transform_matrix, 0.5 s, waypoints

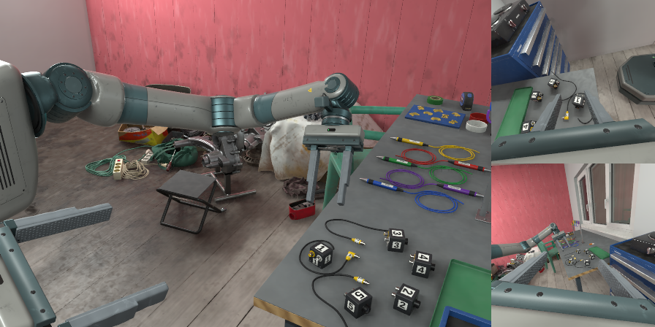R 577 -11 334, 16 97 -19, 93 -21 -31, 128. L 581 518 150, 28 -65 -71, -96 -22 -18, 58. Camera 974 -295 705, -53 71 -47, 80 60 1
right matrix: 0.343 0.926 0.157 0.577 0.124 -0.210 0.970 -0.011 0.931 -0.313 -0.187 0.334; gripper: 0.128
left matrix: 0.040 -0.960 0.277 0.581 -0.733 -0.216 -0.645 0.518 0.679 -0.177 -0.712 0.150; gripper: 0.058

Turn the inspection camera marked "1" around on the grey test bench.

right matrix: 0.342 0.927 0.157 0.577 0.123 -0.209 0.970 -0.011 0.932 -0.312 -0.185 0.334
left matrix: -0.192 -0.979 -0.073 0.600 -0.911 0.206 -0.358 0.498 0.365 -0.003 -0.931 0.078
